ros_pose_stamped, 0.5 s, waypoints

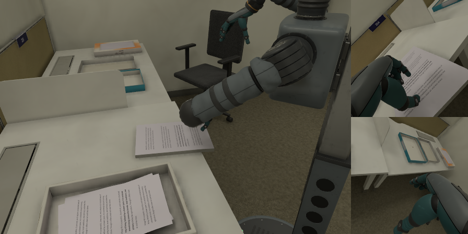R 358 -282 1078, 0 0 -100, 100 0 0, 96, tips 15 -12 123, 21 106 124, 4 106 125, -13 107 122, -28 104 102. L 380 28 811, 28 10 -95, -90 -30 -30, 30, tips 15 -16 124, 15 -78 125, 6 -43 74, -10 -40 66, -21 -39 60. Camera -34 809 1369, 47 -72 -51, -85 -53 -3
right_pose: {position: {x: 0.3581, y: -0.2822, z: 1.0782}, orientation: {x: -0.707, y: -0.707, z: 0.001, w: 0.001}}
right_gripper: {position: 0.0960}
right_thumb: {thumb_x: 0.0150, thumb_y: -0.0120, thumb_z: 0.1231}
right_index: {index_x: 0.0211, index_y: 0.1056, index_z: 0.1242}
right_middle: {middle_x: 0.0040, middle_y: 0.1063, middle_z: 0.1253}
right_ring: {ring_x: -0.0125, ring_y: 0.1067, ring_z: 0.1216}
right_little: {little_x: -0.0281, little_y: 0.1044, little_z: 0.1022}
left_pose: {position: {x: 0.3799, y: 0.0281, z: 0.8114}, orientation: {x: -0.802, y: 0.577, z: -0.087, w: 0.124}}
left_gripper: {position: 0.0301}
left_thumb: {thumb_x: 0.0151, thumb_y: -0.0157, thumb_z: 0.1242}
left_index: {index_x: 0.0152, index_y: -0.0782, index_z: 0.1253}
left_middle: {middle_x: 0.0058, middle_y: -0.0435, middle_z: 0.0741}
left_ring: {ring_x: -0.0097, ring_y: -0.0405, ring_z: 0.0658}
left_little: {little_x: -0.0214, little_y: -0.0392, little_z: 0.0597}

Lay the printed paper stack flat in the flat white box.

right_pose: {position: {x: 0.3582, y: -0.2818, z: 1.0783}, orientation: {x: -0.707, y: -0.707, z: 0.002, w: 0.000}}
right_thumb: {thumb_x: 0.0149, thumb_y: -0.0120, thumb_z: 0.1231}
left_pose: {position: {x: 0.3556, y: -0.0098, z: 0.8040}, orientation: {x: -0.798, y: 0.541, z: -0.149, w: 0.218}}
left_gripper: {position: 0.0296}
left_thumb: {thumb_x: 0.0150, thumb_y: -0.0159, thumb_z: 0.1242}
left_index: {index_x: 0.0152, index_y: -0.0776, index_z: 0.1253}
left_middle: {middle_x: 0.0065, middle_y: -0.0433, middle_z: 0.0736}
left_ring: {ring_x: -0.0098, ring_y: -0.0401, ring_z: 0.0663}
left_little: {little_x: -0.0215, little_y: -0.0393, little_z: 0.0598}
